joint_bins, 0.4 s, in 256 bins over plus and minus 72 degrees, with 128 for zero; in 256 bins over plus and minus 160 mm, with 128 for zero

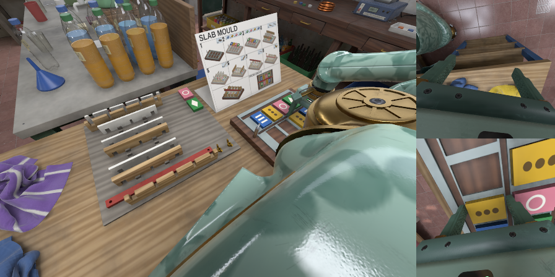R joints 83 130 -102 117 109 -75 -68, 149 -591 872, -1 -1 -100, 97 -25 0, 77. L joints 82 128 -72 117 135 -107 -10, 204 578 1013, 1 0 -100, 58 82 1, 110. Torso joints 286. Base. Head -48 54. Camera 136 -54 1311, 39 -44 -81, -74 -67 0

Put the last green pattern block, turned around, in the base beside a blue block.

122 128 144 131 139 118 144 178 128 128 128 128 128 128 128 255 128 128 128 128 128 128
